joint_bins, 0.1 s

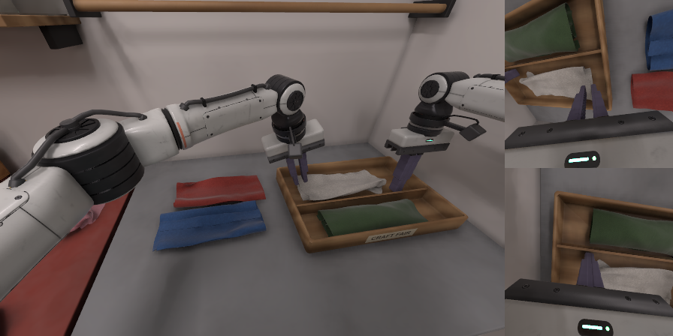R joints 105 41 -112 55 106 -91 2, 568 -398 37, -7 -2 -100, -16 99 0, 0. L joints 94 -6 -86 52 89 -74 67, 582 -131 57, 21 -29 -93, -10 94 -32, 13. Torso joints 208. Base. Camera 157 0 411, 80 0 -60, 0 -100 0

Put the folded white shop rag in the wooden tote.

128 128 128 128 128 128 128 0 128 126 129 126 129 126 129 21 128 128 128 128
